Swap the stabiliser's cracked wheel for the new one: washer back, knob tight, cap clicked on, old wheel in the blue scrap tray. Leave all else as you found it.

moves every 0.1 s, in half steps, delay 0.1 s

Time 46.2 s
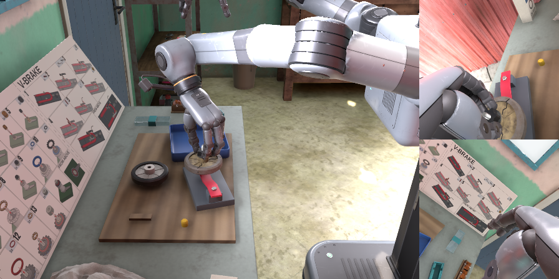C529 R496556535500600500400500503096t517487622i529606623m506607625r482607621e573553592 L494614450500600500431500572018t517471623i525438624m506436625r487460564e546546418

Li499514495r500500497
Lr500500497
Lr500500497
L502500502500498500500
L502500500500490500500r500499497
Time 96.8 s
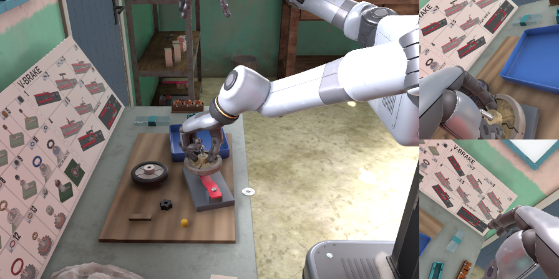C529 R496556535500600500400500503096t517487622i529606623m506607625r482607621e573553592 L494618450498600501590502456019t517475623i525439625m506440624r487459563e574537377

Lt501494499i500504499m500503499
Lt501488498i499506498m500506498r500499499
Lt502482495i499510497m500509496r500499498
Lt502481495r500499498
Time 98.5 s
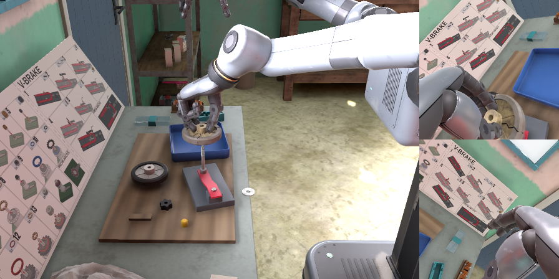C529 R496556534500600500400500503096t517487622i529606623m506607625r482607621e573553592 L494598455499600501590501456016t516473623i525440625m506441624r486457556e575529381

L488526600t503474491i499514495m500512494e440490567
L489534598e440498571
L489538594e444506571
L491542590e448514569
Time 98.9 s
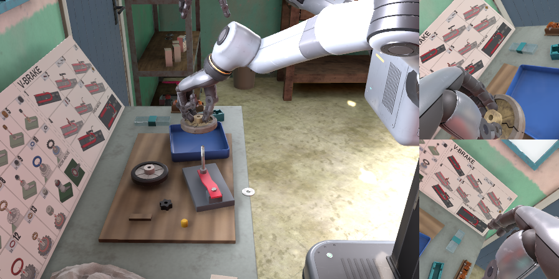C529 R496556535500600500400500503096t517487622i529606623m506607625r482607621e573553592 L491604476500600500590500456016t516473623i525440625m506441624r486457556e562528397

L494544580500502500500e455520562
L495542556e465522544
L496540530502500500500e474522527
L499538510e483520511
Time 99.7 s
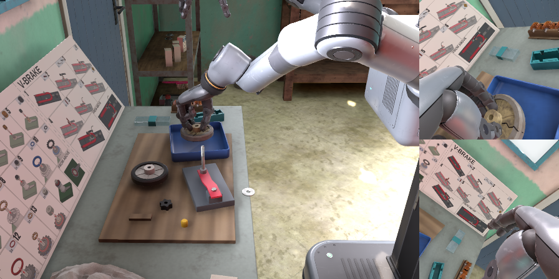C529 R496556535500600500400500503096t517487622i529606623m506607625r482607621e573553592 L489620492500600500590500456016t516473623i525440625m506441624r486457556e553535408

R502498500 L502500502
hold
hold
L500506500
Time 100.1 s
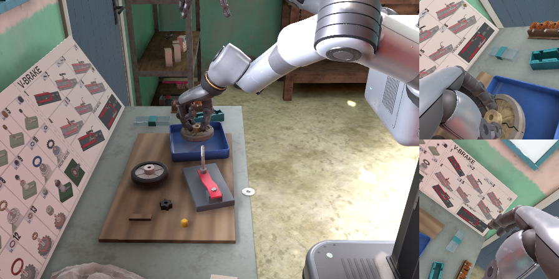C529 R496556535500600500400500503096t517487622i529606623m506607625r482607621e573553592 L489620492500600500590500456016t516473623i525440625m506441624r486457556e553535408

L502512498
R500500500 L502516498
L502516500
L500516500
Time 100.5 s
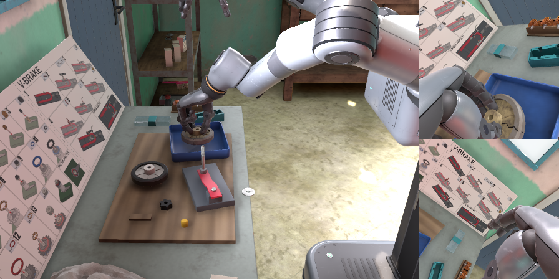C529 R496556535500600500400500503096t517487622i529606623m506607625r482607621e573553592 L490623492500600500590500456016t516473623i525440625m506441624r486457556e552537408

L500514500
L500510500
hold
hold
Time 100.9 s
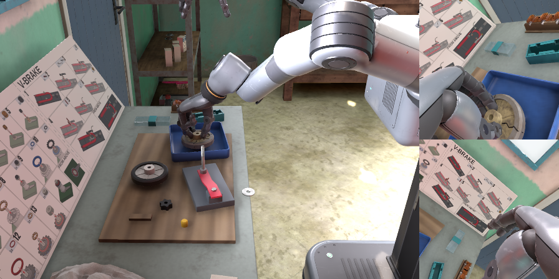C529 R496556535500600500400500503096t517487622i529606623m506607625r482607621e573553592 L490625492500600500590500456016t516473623i525440625m506441624r486457556e551538408

hold
L502500500t501487497i499507498m500506498
L500502500t499500500i500501500m500501500
L500502498t500501500i500499500m500499500
Lt500501500i500498500m500498500
Lt500501500i500497500m500498500
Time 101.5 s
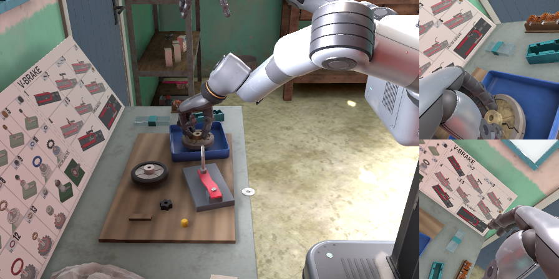C529 R496556535500600500400500503096t517487622i529606623m506607625r482607621e573553592 L490625492500600500590500456019t516475624i525439625m506440625r486457556e551538408

L500500500t500502500i500497500m500497500
L498486498t501507500i501488500m500488500r500501504
L494470492t501512500i502481499m500482499r500501505
L478464469i501485500m500485500r500500506e517476487
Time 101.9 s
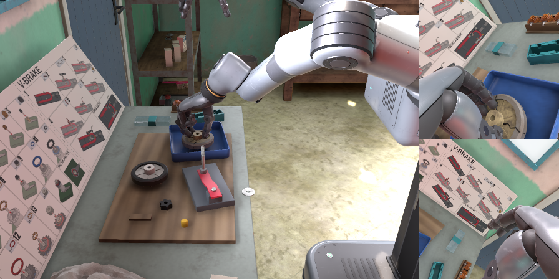C529 R496556535500600500400500503096t517487622i529606623m506607625r482607621e573553592 L489622491500600500590500456036t517481624i526428625m506429625r487458559e552537407

L461470444t500505500i501493500r500501505
L448478423r500501505
L441486411t500499500
L437490406e512504473
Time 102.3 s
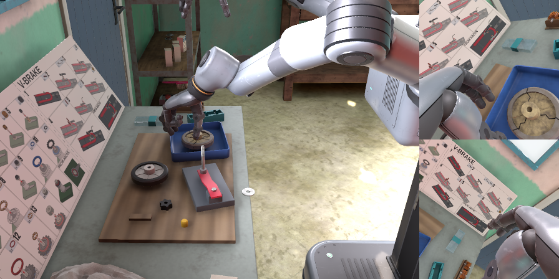C529 R496556535500600500400500503096t517487622i529606623m506607625r482607621e573553592 L479617476500600500590500456049t517486624i527421625m506421625r487459565e555535401

L437492408e507506478
L441492417
L446496425r500501501
L459498442
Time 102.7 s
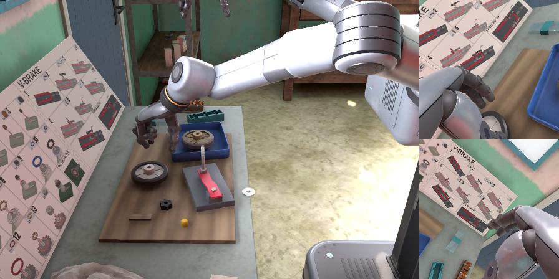C529 R496556535500600500400500503096t517487622i529606623m506607625r482607621e573552592 L466616458500600501590500456049t517486624i526421625m506421625r487459566e556538396

L472498460
L487498481
L496498494
hold
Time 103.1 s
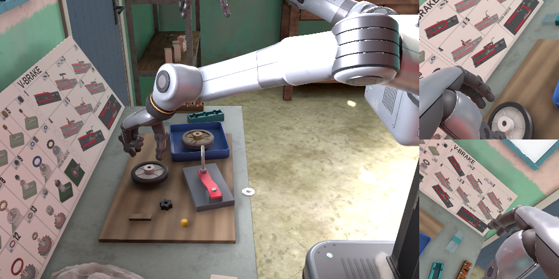C529 R496556535500600500400500503096t517487622i529606623m506607625r482607621e573552592 L462616452500600500590500455049t517486624i527421625m506421625r487460567e556540395

hold
L500518500t500497500i500503500m500503500
L500536500t500495500i500505500m500505500
L500540500i499506500m500505500e491508510
L500532502t500496500i499506500m500505500
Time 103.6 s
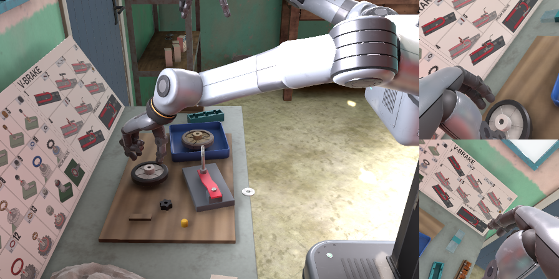C529 R496556535500600500400500503096t517487622i529606623m506607625r482607621e573553592 L462621452500600500590500456042t517483624i526424625m506424625r487460567e555542396

L502522502t500496500i499506500m500505500
L502516500t500496500i499506500m500505500
L500512500t500496500i499506500m500505500
L500508498t500496500i499506500m500505500
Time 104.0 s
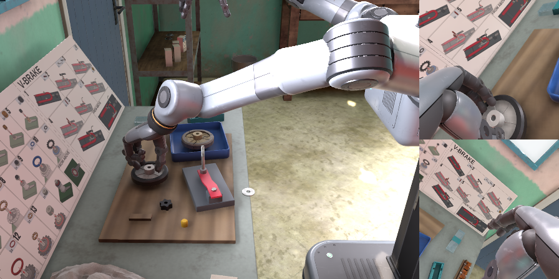C529 R496556535500600500400500503096t517487622i529606623m506607625r482607621e573553592 L462625452500600500590500455031t517478624i525431625m506430625r487460567e554543397

L500504498t500495500i499506500m500505500
Lt500495500i499507500m500505500
Lt500495500i499507500m500505500
Lt499500500i500502499m500505500
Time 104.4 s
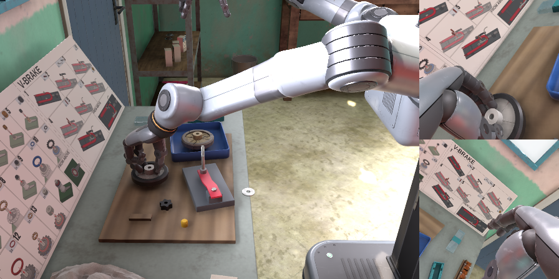C529 R496556535500600500400500503096t517487622i529606623m506607625r482607621e573553592 L462626452500600500590500456021t517474624i525438626m506436625r487460567e554543397

Lm500505500
L500500502t500500499m500506500
Lt501497500i500502500m500501500
Lt501487497i499506499m500503498r500499499
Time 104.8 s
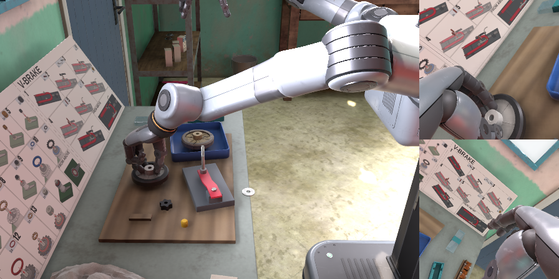C529 R496556535500600500400500503096t517487622i529606623m506607625r482607621e573553592 L462626452500600500590500456020t516476624i525439625m506441625r487460567e554543397

Lt502481495i499508497m500505496r500500497
Lt502480494i499509497m500508496
Lt502480494i499510496m500509496r500500497
Li499511496r500500497
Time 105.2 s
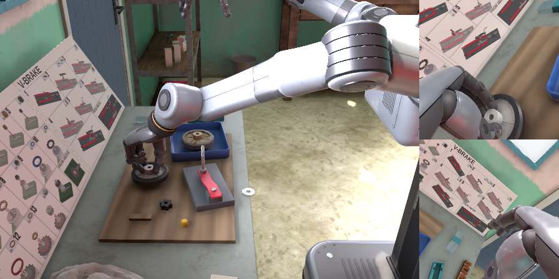C529 R496556535500600500400500503096t517487622i529606623m506607625r482607621e573553592 L462626452500600500590500456016t517472623i525439625m506441624r487460564e554543397

Lr500500497
Lt502480494r500500497
Lt502479494i499512496m500510496r500500497
L502494500t503478493
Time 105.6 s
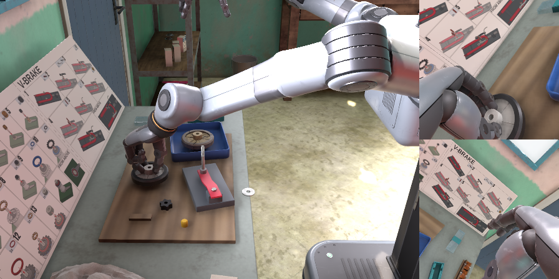C529 R496556535500600500400500503096t517487622i529606623m506607625r482607621e573553592 L462626452500600500590500456016t516472623i525439625m506441624r487460561e554543397

L504474500m500510495r500499497
L510450499t503477493
L530430498i499513496m500511495
L554416495t503475492i499514495m500511495r500499499e548450467
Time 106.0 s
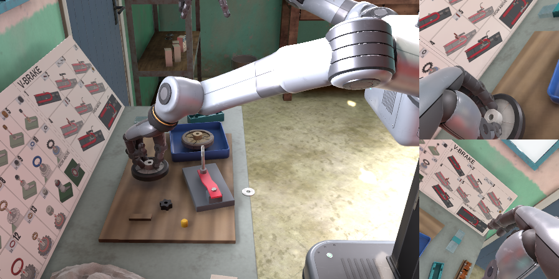C529 R496556535500600500400500503096t517487622i529606623m506607625r482607621e573553592 L463619452500600500590500456016t516472623i525439625m506441624r487459558e557539394

R502498498 L572418494t503474491m500512494
L582426495r500499499
L586436495r500499499
L584446495
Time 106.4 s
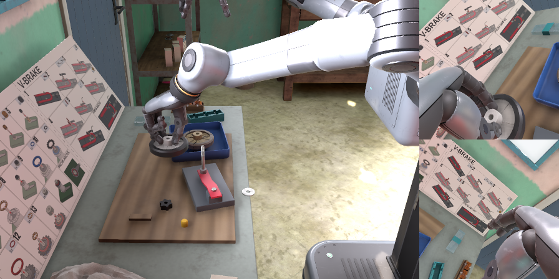C529 R496556535500600500400500503096t517487622i529606623m506607625r482607621e573553592 L479602451499600500590501456016t516472623i525439625m506441624r487458557e571530384

R500500502 L574466496e554486467
L558486499
L534510500
L512526499
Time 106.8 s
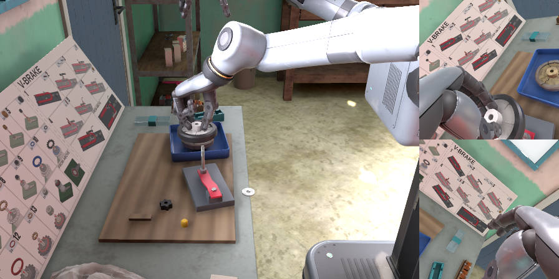C529 R497556535500600500400500503096t517487622i529606623m506607625r482607621e573553592 L494596450499600500590501456016t516472623i525439625m506441624r486457556e580529378

L502522498
hold
hold
hold
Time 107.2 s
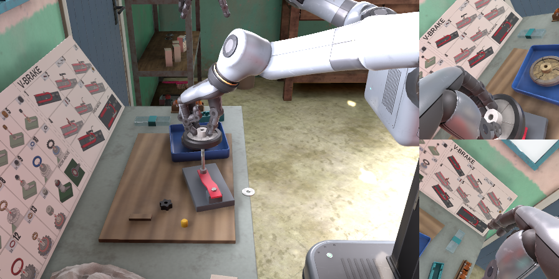C529 R496556535500600500400500503096t517487622i529606623m506607625r482607621e573553592 L494600450500600500590500455016t516472623i525439625m506441624r486457556e579530377

L500500500
L498504500
R500500498 L498510500
L500512502
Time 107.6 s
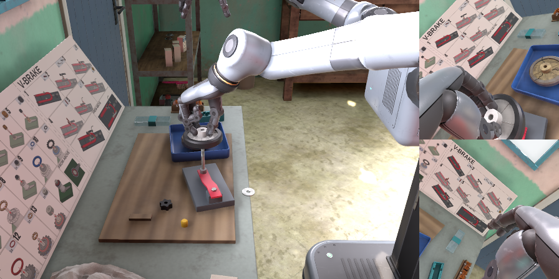C529 R496556535500600500400500503096t517487622i529606623m506607625r482607621e573553592 L494600450500600500590500455016t516472623i525439625m506441624r486457556e579530377

L502510502
L502508500
L500506500
hold
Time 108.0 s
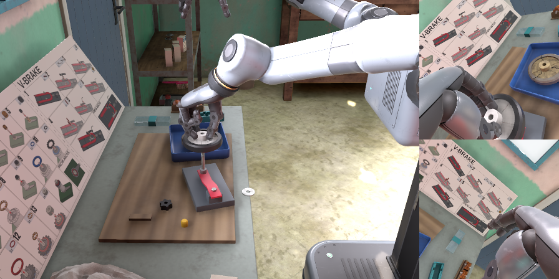C529 R496556535500600500400500503096t517487622i529606623m506607625r482607621e573553592 L494603450500600500590500455016t516472623i525439625m506441624r486457556e578531378

L500500500
hold
L502500500t505474491i499515494
L502516500
R502500502 L500538500
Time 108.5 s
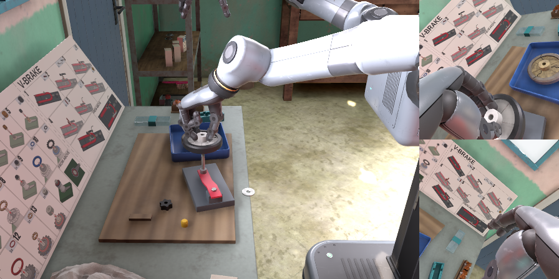C529 R496556535500600500400500503096t517487622i529606623m506607625r482607621e573553592 L494605450500600500590500455016t517472623i525440625m506441624r486457556e578531377

L500552500
R500500500 L500554500e482512505
L500544500
L500528500
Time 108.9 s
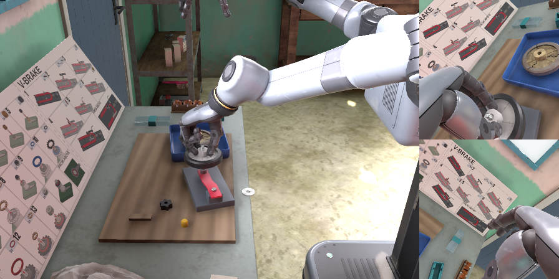C529 R496556535500600500400500503096t517487622i529606623m506607625r482607621e573553592 L494615450500600500590500455016t517472624i525440625m506441624r486457556e575534378

L502514500
hold
L500500500
hold
Lt502478493i499513495m500509496
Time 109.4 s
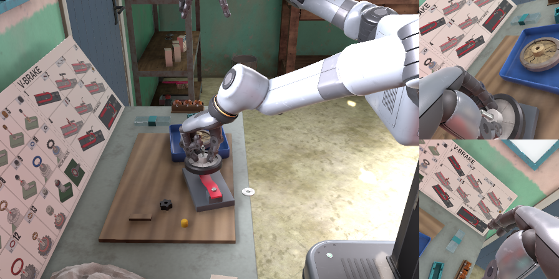C529 R496556535500600500400500503096t517487622i529606623m506607625r482607621e573552592 L494617450500600500590500455016t517472624i525440625m506441624r486457556e574535378

L500500500t501491498i500505499m500504499
L500502500t500501500i500499500m500499500
Li500499500
Lt500501500i500498500m500498500
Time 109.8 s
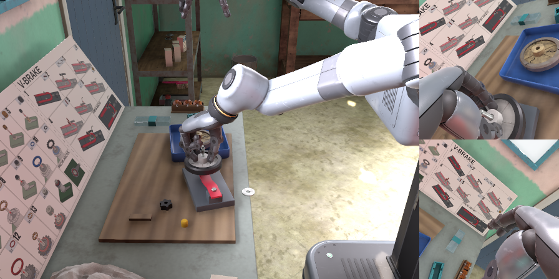C529 R497556535500600500400500503096t517487622i529606623m506607625r482607621e573552592 L494618450500600500590500455020t517475624i525438625m506440624r486457556e573535378

Lt500501500i500498500m500498500
Lt500504500i500495500m500495500r500500501
L502482500t500508500i501489500m500487500r500501505
L502460500500498500500t500508500i501488500m500489500r500503506
L502444500500478500500t500503500i501494500m500494500r500502507
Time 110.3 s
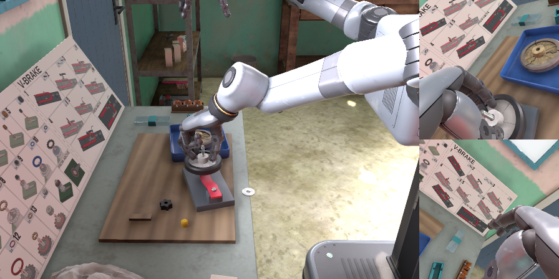C529 R496556535500600500400500503096t517487622i529606623m506607625r482607621e573552592 L494614450500600500590500456036t517481624i526428625m506429625r487459560e575534378

L506444498500454500500t500498500i500499500m500499500r500501505e514476507
L522456497498438500500i500502500r500500504e509476511
L540474496498432500500r500500503e507480510
L560494493500430500500e505482510
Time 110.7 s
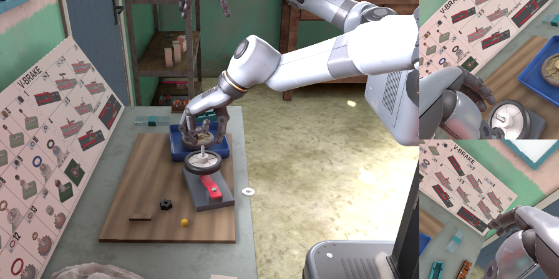C529 R496556535500600500400500503096t517487622i529606623m506607625r482607621e573553592 L499604450500600500600500496035t517479624i526428625m506428625r487460566e577529379

L579512490500428500500t500499500e499484512
R500498498 L585526491498428500500e489484519
L584538495498432498500e482470541
L568542508500450496500e493420588
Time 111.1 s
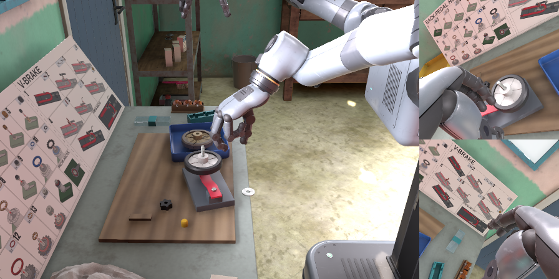C529 R497556535500600500400500503096t517487622i529606623m506607625r482607621e573553592 L514608448500600500591500542035t517479624i526428625m506428625r487460567e577527381

R500500502 L540528502498468498500e525376634
R502500504 L522512493496476500500e544382647
L517508489498478500500e543418631
L517512491500478500500e525456594
